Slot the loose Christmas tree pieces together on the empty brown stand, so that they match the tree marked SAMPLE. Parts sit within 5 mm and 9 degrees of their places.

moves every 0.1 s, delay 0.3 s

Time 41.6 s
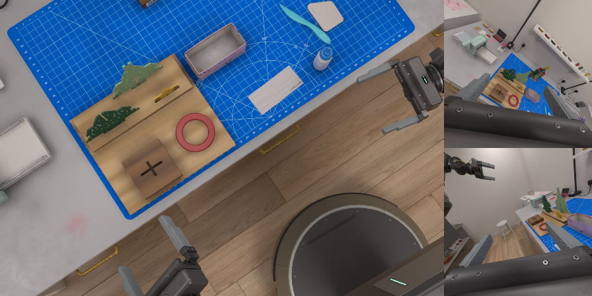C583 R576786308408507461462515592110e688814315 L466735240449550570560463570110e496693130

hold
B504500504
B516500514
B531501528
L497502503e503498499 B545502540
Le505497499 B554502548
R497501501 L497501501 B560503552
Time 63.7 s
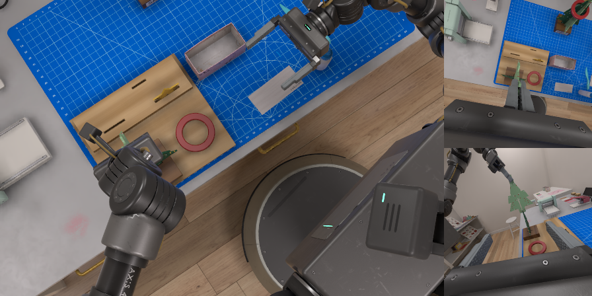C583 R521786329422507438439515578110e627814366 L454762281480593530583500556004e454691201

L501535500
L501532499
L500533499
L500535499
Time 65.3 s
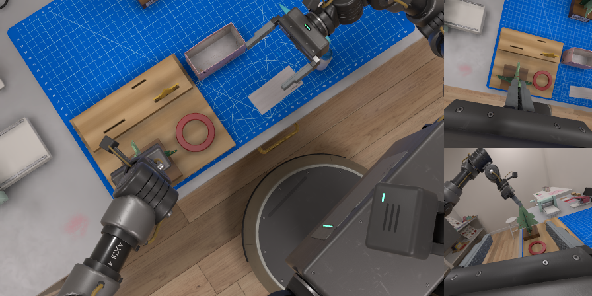C583 R521786329422507438439515578110e627814366 L454795281480593530583500556004e443708209

L500506500
L500506500
L500506500
L500506500
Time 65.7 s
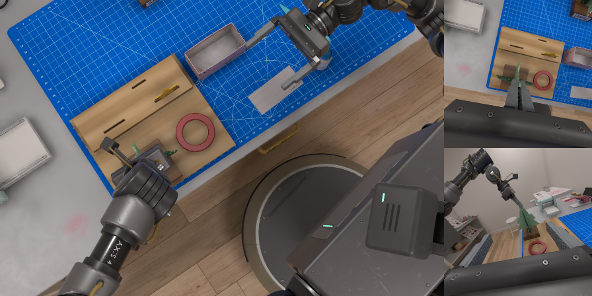C583 R521786329422507438439515578110e627814366 L454797281480593530583500556004e443708210

L500506500
L500506500
L500504500
L500500500
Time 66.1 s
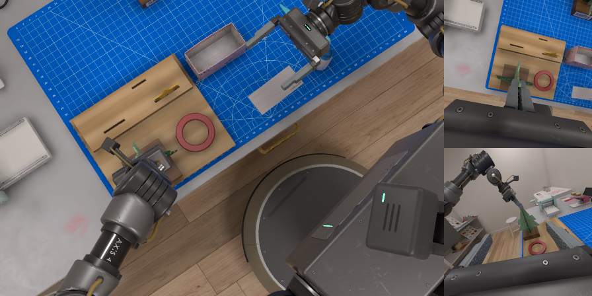C583 R521786329422507438439515578110e627814366 L454800281480593530583500556004e442710211

hold
hold
hold
hold
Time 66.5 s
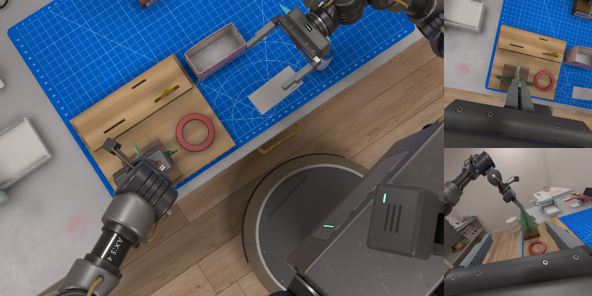C583 R521786329422507438439515578110e627814366 L454800281480593530583500556004e442710211

hold
L500500500500500500514
hold
hold
hold
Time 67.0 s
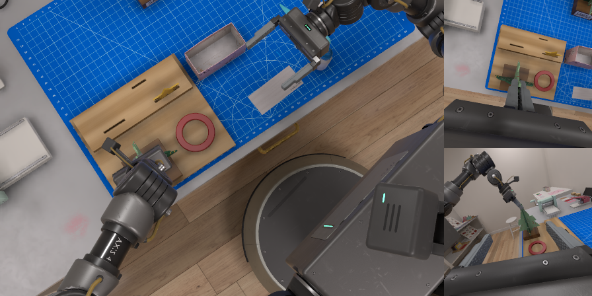C583 R521786329422507438439515578110e627814366 L454800281480593530583500556004e442710211

R499501499 L501497499500500500510
R495507496502501497500 L503487496
R489514492505502493500 L504474491500500500513
R482522487508503490500 L503461485501503500500
